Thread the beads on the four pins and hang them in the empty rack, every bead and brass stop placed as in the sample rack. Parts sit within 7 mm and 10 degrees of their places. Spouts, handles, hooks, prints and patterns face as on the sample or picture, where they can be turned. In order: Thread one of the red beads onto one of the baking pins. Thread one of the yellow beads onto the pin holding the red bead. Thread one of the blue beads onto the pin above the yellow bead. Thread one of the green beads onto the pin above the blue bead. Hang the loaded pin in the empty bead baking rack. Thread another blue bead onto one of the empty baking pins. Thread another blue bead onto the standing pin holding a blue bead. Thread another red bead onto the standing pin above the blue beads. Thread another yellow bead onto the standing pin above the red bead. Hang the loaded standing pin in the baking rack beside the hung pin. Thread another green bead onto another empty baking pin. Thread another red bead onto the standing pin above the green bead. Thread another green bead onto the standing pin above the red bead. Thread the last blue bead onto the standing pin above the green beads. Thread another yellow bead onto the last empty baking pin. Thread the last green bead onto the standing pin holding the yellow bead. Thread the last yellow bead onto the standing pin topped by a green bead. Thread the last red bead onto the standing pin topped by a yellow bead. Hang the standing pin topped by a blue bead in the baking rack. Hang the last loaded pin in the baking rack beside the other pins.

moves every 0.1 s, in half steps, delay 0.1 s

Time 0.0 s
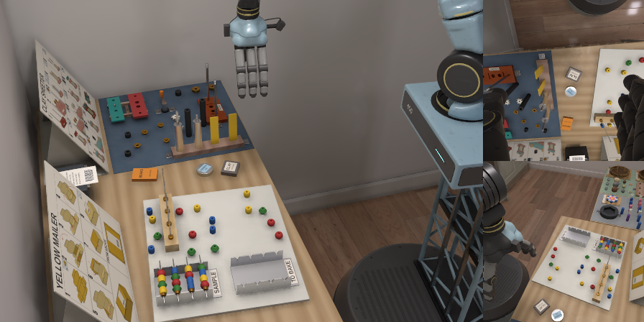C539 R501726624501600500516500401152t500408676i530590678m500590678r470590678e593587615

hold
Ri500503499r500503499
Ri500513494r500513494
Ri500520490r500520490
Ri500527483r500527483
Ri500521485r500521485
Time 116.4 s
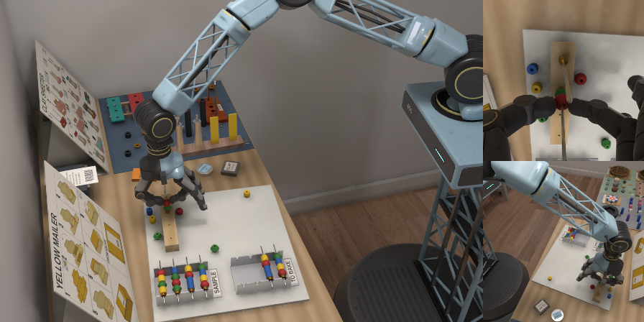C539 R447786556504600501598496519014t500478658i530595676m500516660r470595676e526649601

Rt500498500i500505497m500503500r500505498
Rt500495500i500516491m500507500r500516491
Rt500492500i500520488m500509500r500519489
Rt500495500i500519488r500516490
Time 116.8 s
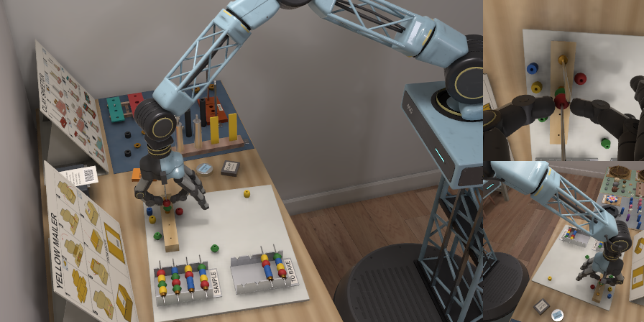C539 R447786556504600501598496519022t500475658i530605671m500521660r470605671e526649601

Ri500514490r500514490
Ri500509493r500510492
Ri500506495
Rr500503497
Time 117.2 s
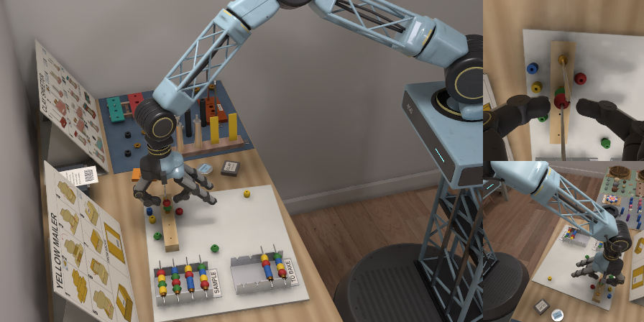C539 R447786556504600501598496519032t500471658i530622659m500526660r470622659e526649601

hold
Rr500503497
Rr500504496
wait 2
R500484500
R500466500
R500438500
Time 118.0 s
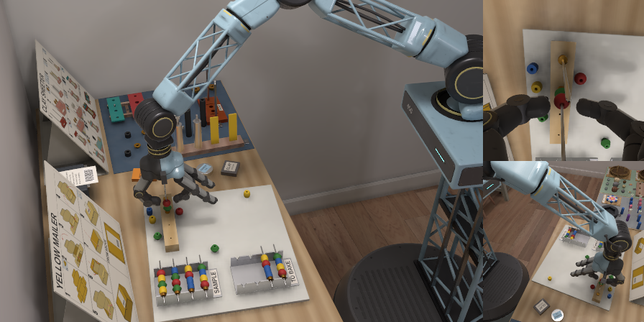C539 R447785556504600501598496519032t500471658i530624657m500527660r470622660e527649601

R500422500
R501418498
R508428496498498499500
R521458483
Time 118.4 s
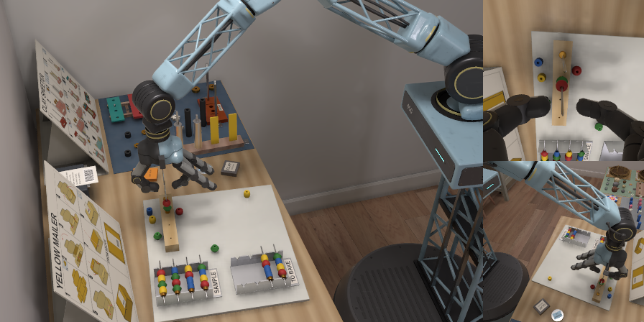C539 R447769556503600501598497519032t500471658i530624657m500527660r470622660e532638602

R535490468498496496500
R553520449496494492500
R564540439494494491500
R571552437494494491500
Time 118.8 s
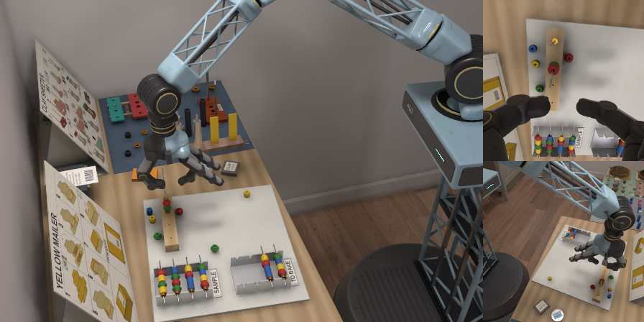C539 R455768548506600498597494522032t500471658i530624657m500527660r470622660e533636600

R572560435494492491500
R569566436494492491500
R567568439494492491500
R563568446494492491500
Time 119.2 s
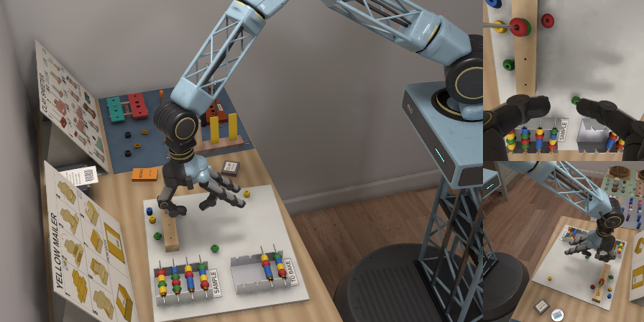C539 R469780535512599495596490527032t500471658i530624657m500527660r470622660e530641596

R554568452493494493500
R538558465494496494500
R522544481495496497500
R509522494
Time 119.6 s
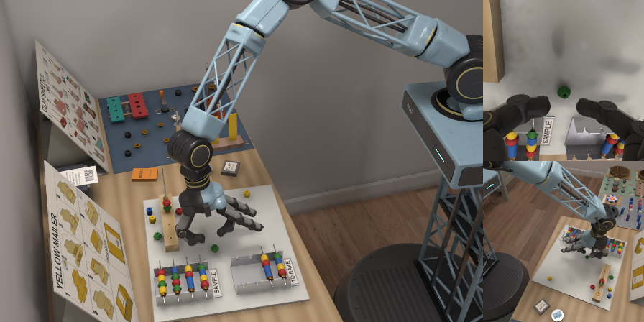C539 R479793527517598492594486532032t500471658i530624657m500527660r470622660e526648594

R503508499
hold
hold
hold
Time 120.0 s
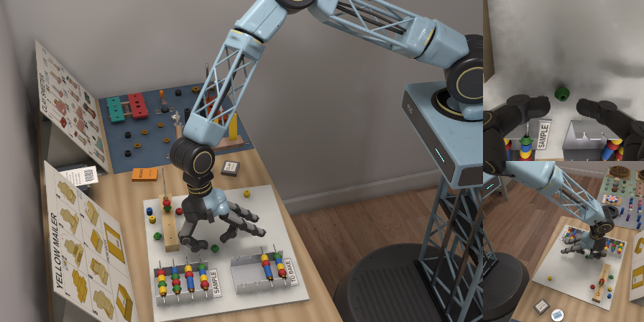C539 R480795526517598491593486533032t500471658i530624657m500527660r470622660e526649594

R502510501
R503520502
R503526502
R502520501
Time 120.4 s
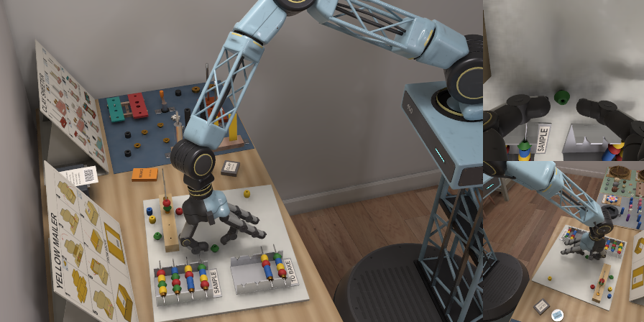C539 R480798526517598491594486533032t500471658i530624657m500527660r470622660e525651594

R502512501
R500504500
hold
Rt500502500m500498500r500503497
Rt500505500m500494500
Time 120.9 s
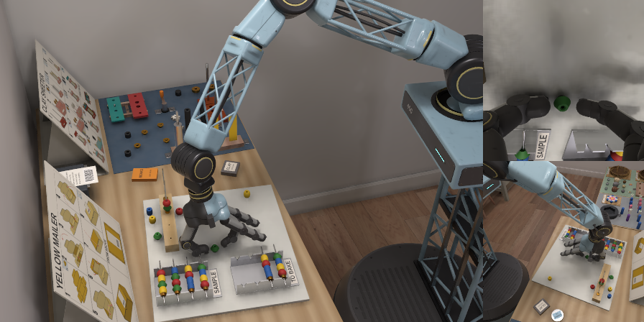C539 R480799526517598491594486533032t500471658i530624657m500527660r470622660e525652594

Rt500508500m500491500
Rt500510500m500495500
Rt500508500m500494499
Rt500501500m500495500
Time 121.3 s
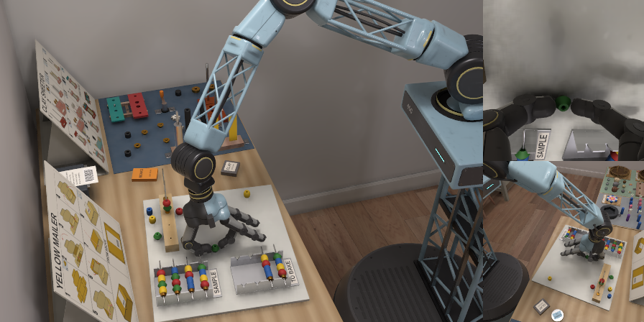C539 R480799526517598491594486533015t500481658i530624657m500519660r470621660e525652594

Rt500496500m500499500
Rt500498499i500498502m500497498r500503498
Rt500501498i500494505m500496497r500499501
Ri500493506r500495504
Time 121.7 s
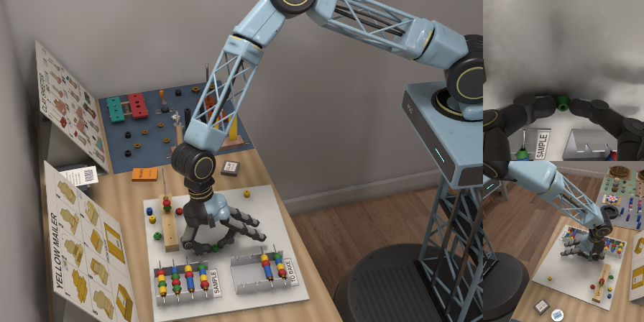C539 R480799526517598491594486533014t500479657i530622659m500516659r470622660e525652594

Rt500503499i500492506m500495498r500493506
R500490500i500492506r500492506
R499476502500502500500i500492506m500495498r500492505
R493460507500510500500t500503499i500492505m500495498r500493505
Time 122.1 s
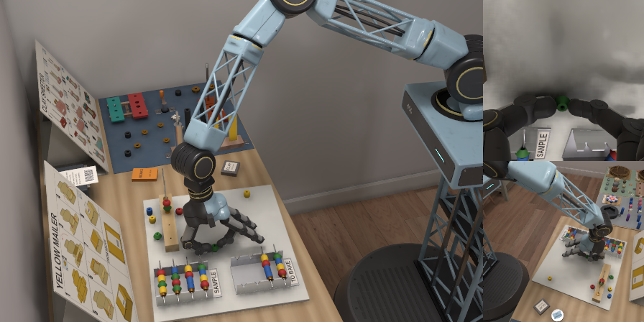C539 R480797526517598491594486532013t500479657i530613667m500516659r470612667e525650594

R484448516502518501500i500492505r500492505
R468434529502528501500i500492505r500492505
R457424539502534501500i500492505m500494498r500495503
R447422547500538500500r500496502
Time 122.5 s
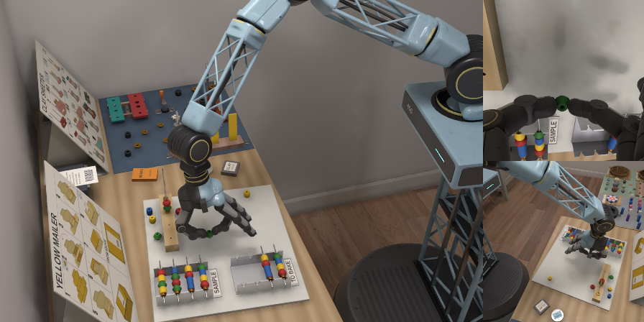C539 R474785531515598489598487515013t500479657i530603673m500516660r470604672e529642598

R443424549500538500500
R441428552500536500500t500504499i500499500r500497502
R440430554500536500500r500496502
R439434556498538499500i500499500r500497501
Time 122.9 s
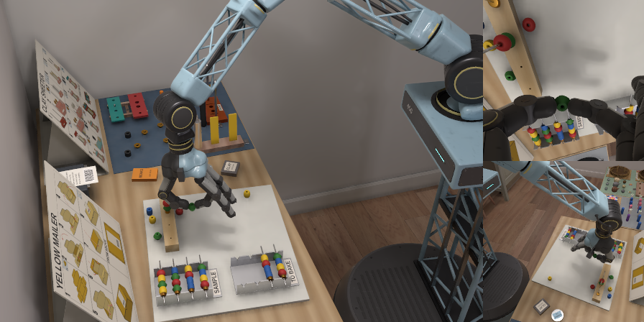C539 R463770542511598486599487490013t500479658i530599675m500516660r470600674e534635603

R437436554498538499500i500497501r500499500
R437444554498536499500t500503498m500494497r500498500
R442454551500532500500i500496501r500497501
R456476541500524500500
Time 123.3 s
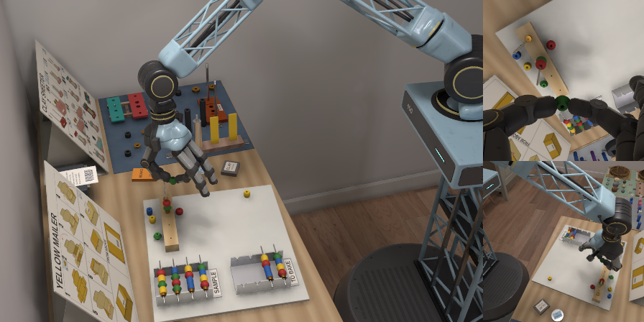C539 R450759552508598482593486465013t500480658i530596676m500516660r470596675e536634607

R470492528500516500500
R487502513
R494502506499504502500
R500500500
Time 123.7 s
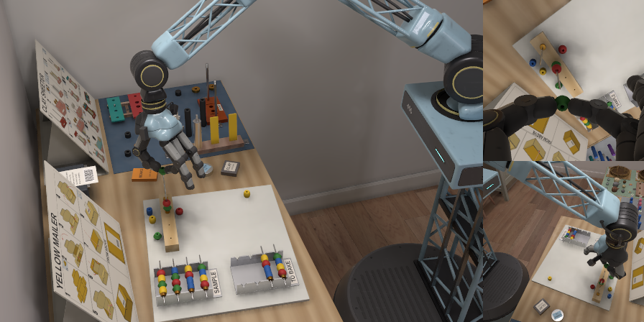C539 R446758556507598482590486458013t500479658i530594676m500516660r470595676e535635608

hold
hold
R501506498503500502500
R501510498508500503500
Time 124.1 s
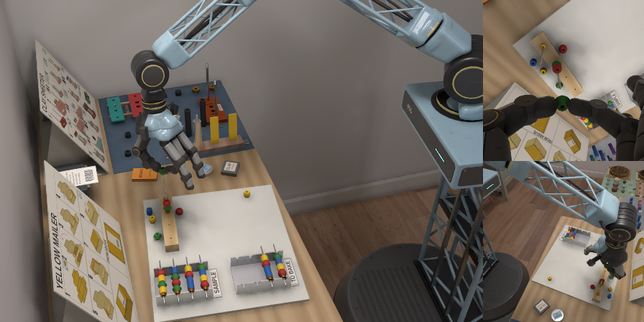C539 R446758556506598482590487458013t500479658i530594676m500516660r470595676e535634607

R501514498511500505500
R501516498511500505500
R503520499507500504500
R503522499503500502500
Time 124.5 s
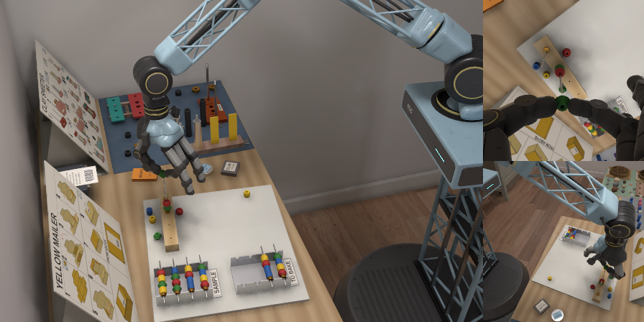C539 R446762556503599488590492457013t500479658i530594676m500516660r470595676e535633603

R499524502
R500522500
R500530500
R500540500
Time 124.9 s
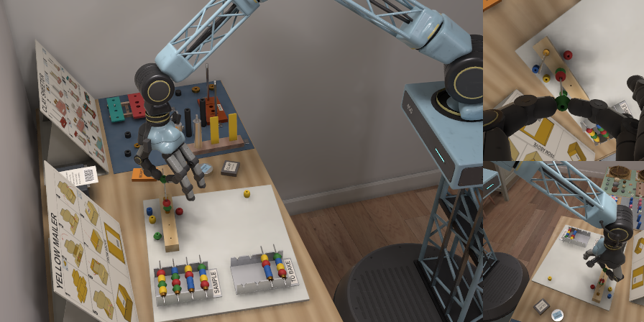C539 R446766556503599489590493457013t500479658i530594676m500516660r470595676e534635603

R500556500
R501564498
R501558498
R500542500t500502499m500495497
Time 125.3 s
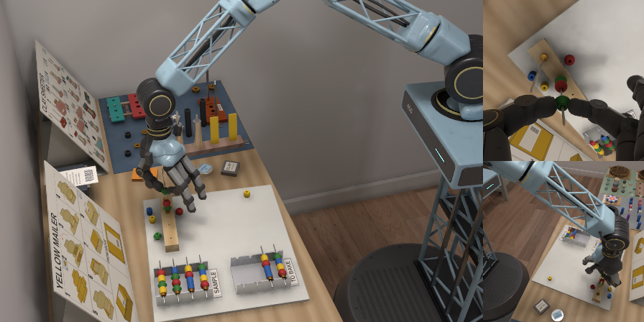C539 R446778555503599489590492457013t500479658i530594676m500516660r470595676e530642602

R501522503t500501500m500498499
R501508503t500499500m500501500
hold
Rt500499500m500501500
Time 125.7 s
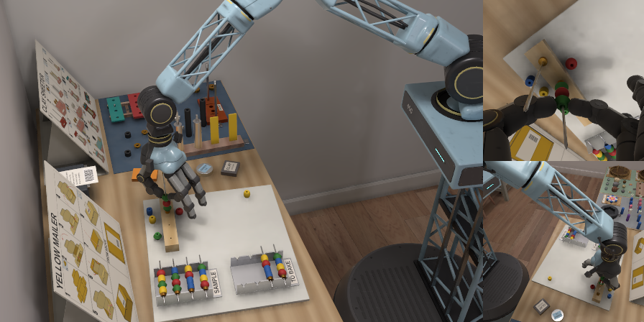C539 R446781556503599489590493457014t500479658i530594676m500516660r470595676e529644602

Rt500498500m500502500
Rt500497500i500510495m500505500r500510495
Rt500494500i500516491m500507500r500517491
Rt500496500i500521488r500517490
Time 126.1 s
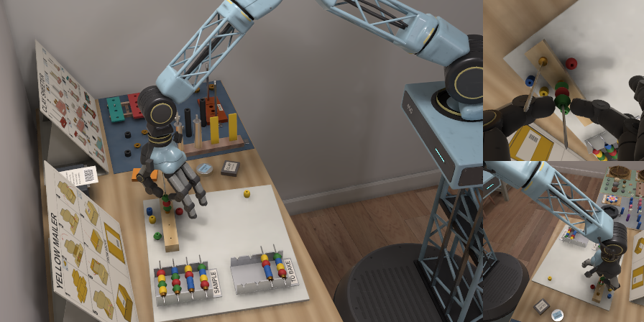C539 R446781556503599489590493457022t500476658i530602672m500521660r470604672e529644602

Ri500516490r500516489
Ri500511493r500513490
Ri500509493r500510492
Ri500507495
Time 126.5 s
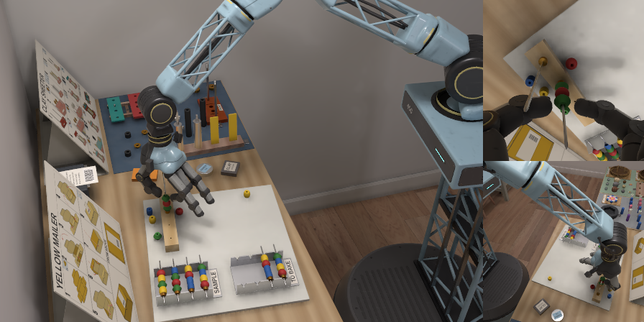C539 R446781556503599489590493457027t500473658i530619662m500524660r470621661e529644602

hold
hold
R501484498t500501500m500499500r500501499
R501468498500504500500i500502498
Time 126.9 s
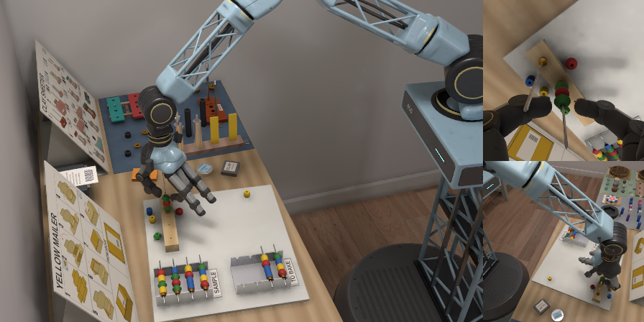C539 R446781556503599489590493457027t500473658i530623659m500524660r470624658e529643602

R500452500499514497500
R499450502501526496500
R497446501500536493500
R496444499500540493500
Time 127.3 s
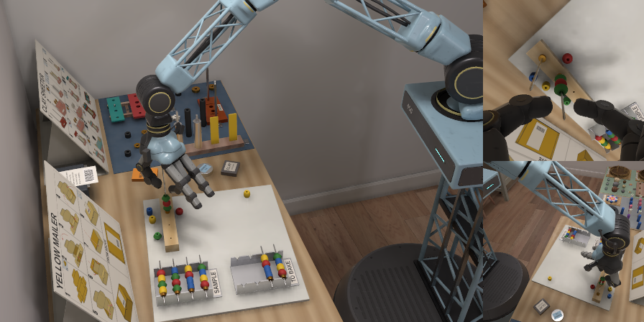C539 R446771556503599488582491444026t500474658i530623659m500523660r470625657e532637601

R488442504500540493500
R479454510500540493500
R467482514500538493500
R462512513500538493500
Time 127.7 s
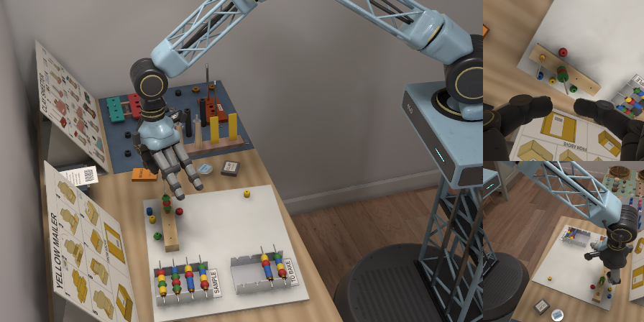C539 R443762557504599487565488425026t500474658i530623659m500523660r470625657e534634599

R464538514501540491500
R470548513501540491500
R477554509500540493500
R481558507502540494500
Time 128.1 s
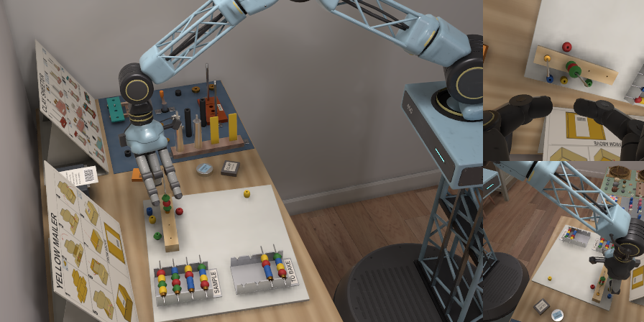C539 R436771560507599486538484409026t500474658i530623659m500523660r470625657e528645596

R486558507502540494500
R488558504502540494500
R492560504502540494500
R493558503502540494500
